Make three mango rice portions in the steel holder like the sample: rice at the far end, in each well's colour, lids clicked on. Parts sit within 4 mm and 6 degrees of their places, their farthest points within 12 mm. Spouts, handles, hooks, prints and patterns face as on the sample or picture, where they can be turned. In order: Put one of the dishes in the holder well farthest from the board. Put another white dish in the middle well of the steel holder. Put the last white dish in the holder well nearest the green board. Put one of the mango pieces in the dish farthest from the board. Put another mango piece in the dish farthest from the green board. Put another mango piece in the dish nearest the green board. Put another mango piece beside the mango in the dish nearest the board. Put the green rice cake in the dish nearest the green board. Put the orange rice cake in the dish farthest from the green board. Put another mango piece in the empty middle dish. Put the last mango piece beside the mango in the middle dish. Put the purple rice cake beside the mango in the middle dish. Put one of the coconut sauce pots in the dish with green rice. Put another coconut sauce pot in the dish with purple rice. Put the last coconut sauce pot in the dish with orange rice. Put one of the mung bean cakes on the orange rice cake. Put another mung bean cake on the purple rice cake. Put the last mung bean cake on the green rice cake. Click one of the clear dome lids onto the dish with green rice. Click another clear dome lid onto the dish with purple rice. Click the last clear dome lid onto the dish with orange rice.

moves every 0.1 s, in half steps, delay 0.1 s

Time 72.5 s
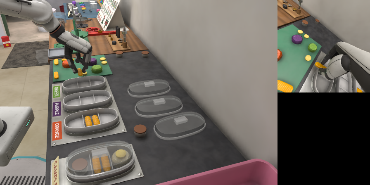C532 R433621491491600499595509531005t521548677i523585678m510563592r486560581l469559574e330525415

R514524446496502502500
R508516473
R502504490
R499500498
hold
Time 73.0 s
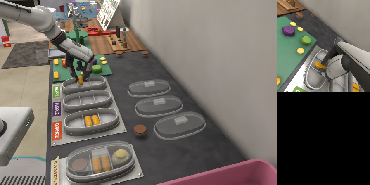C532 R435624484490599497595510530005t521548677i523585678m510563592r486560581l469559574e328525416

hold
hold
hold
R500500500
hold
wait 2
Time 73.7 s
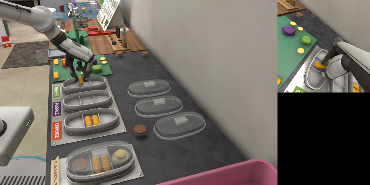C532 R435624484490599497595510530005t521548677i523585678m510563592r486560581l469559574e329525416

R499508498
R499518498
R499522498t502506498
R499518498t501505499i500496499
R499512498t500502500i500499500
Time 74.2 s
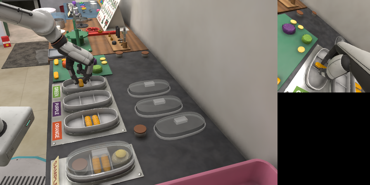C532 R435628484490599497595510530005t522548677i522586678m510563592r486560581l469559574e330525417

R500508500t499499500i500501500
Rt499499500i500501500
Rt500498500i500502500
Rt500498500i500502500
Rt500494500i499505500m500500503r500499502l500499502
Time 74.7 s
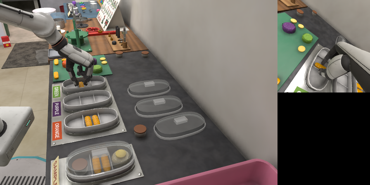C532 R435629484490599497595510530008t521546677i522587679m510563592r486560581l469559574e330524418

Rt500494500i499505500r500498506l501497504
Rm500497507r500499505l500499503
Rm499499505r500499503l502497505
Rr500500503l501498504
R499496498m499500503l501498504
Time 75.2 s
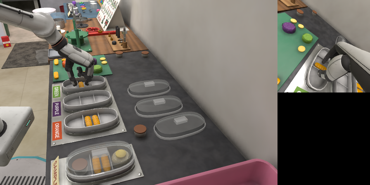C532 R435629484490599497595510530016t521540677i522593679m509562599r486558588l470555580e330524417

R499474498m500500503r500500503
R496452502i500500499m500500503r500500503l501500502
R474452515t501498499i500501499m500500503r500500503l501501502
R450466530501498497500t500498500m500500503r500500503
R431482542502498495500m500500503r500499502l500501501
